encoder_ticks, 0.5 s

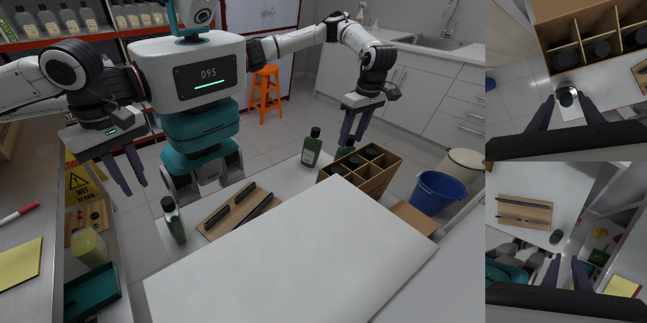R joints 121 74 -95 129 -67 104 -134, 310 -300 234, 0 0 -100, 20 -98 0, 26. L joints 123 61 -122 102 -76 85 23, 448 349 157, 0 0 -100, -21 -98 0, 58. Torso joints 395. Base. Camera 729 -293 586, -62 43 -65, 59 81 -2
3428,2891,972,3518,1287,3232,521,26,3444,2747,661,3206,1184,3011,2313,58,395,0,0,2048

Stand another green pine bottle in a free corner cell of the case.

3428,2892,972,3518,1287,3232,521,26,3444,2747,661,3206,1184,3011,2313,26,395,0,0,2048
